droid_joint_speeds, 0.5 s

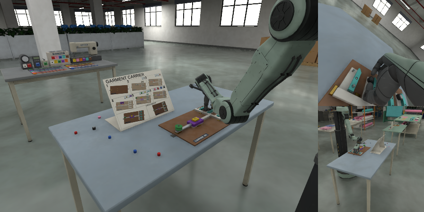R joints 24 25 78 -35 -84 62, 607 -350 868, 0 -4 -100, 4 -100 4, 16, tips 22 31 129, 23 79 130, 8 53 81, -14 50 72. Torso joints 691. Base. Camera -140 573 1387, 76 -52 -40, -56 -83 0

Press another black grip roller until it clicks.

[-0.06, -0.06, 0.16, -0.01, -0.11, -0.01, 0.88, 0.000, 0.005, 0.000, 0.000, 0.000, 0.000, 0.000, 0.002, 0.009, -0.001, 0.000, 0.005, 0.000, 0.000, 0.000, 0.000]
